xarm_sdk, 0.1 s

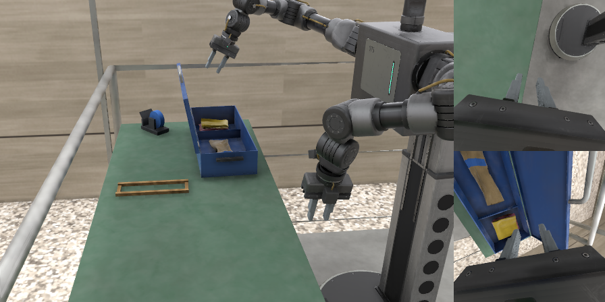R 568 -537 330, 46 -8 -88, 89 -2 46, 39. L 437 345 161, 5 -21 -98, -99 10 -7, 30. Base. Camera 842 1272 786, -16 -90 -41, -98 18 0
right.set_servo_cartesian([568.0, -536.8, 329.7, 152.3, 3.8, 86.8])
right.set_gripper_position(300)
left.set_servo_cartesian([436.6, 345.4, 161.4, -175.7, -11.8, -96.5])
left.set_gripper_position(230)
base.move(0.0, 0.0, 0.0)

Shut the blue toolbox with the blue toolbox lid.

right.set_servo_cartesian([588.4, -518.8, 349.9, 151.8, 3.7, 86.8])
right.set_gripper_position(276)
left.set_servo_cartesian([436.8, 345.4, 161.6, -175.7, -11.8, -96.5])
base.move(-0.2, 0.0, 0.0)
